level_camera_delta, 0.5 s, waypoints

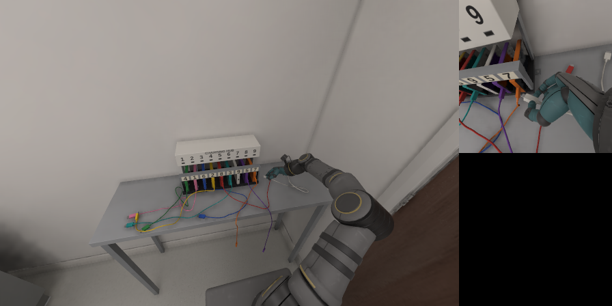R 185 562 553, -78 58 -23, 8 46 88, 3, tips 15 28 90, 15 49 92, 6 37 53. Base. Camera 1504, 0 59 81, 100 0 0

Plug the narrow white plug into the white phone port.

R471476481447543531497t501508497i502492496m500500500 B500500500
